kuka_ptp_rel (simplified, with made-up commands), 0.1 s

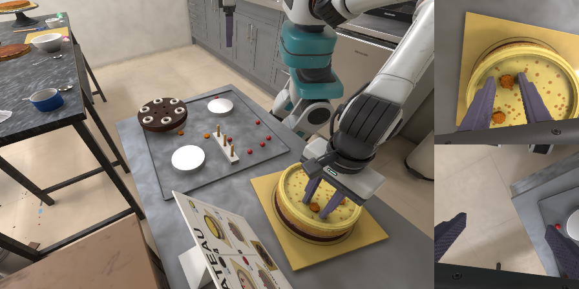R joints 95 16 -79 105 -82 100 -90, 372 -15 218, 0 0 -100, 0 100 0, 128. L joints 34 118 -80 77 -53 58 -9, 139 732 89, -1 0 -100, 64 -77 0, 34. Torso joints 356. Base. Camera 332 985 545, 9 -70 -71, -100 -8 -5

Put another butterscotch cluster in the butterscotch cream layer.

R: PTP_REL {A1 -0.01, A2 0.11, A3 0.03, A4 0.13, A5 0.00, A6 -0.02, A7 0.02}
L: PTP_REL {A1 -0.24, A2 1.15, A3 1.00, A4 0.71, A5 0.00, A6 0.87, A7 0.24}
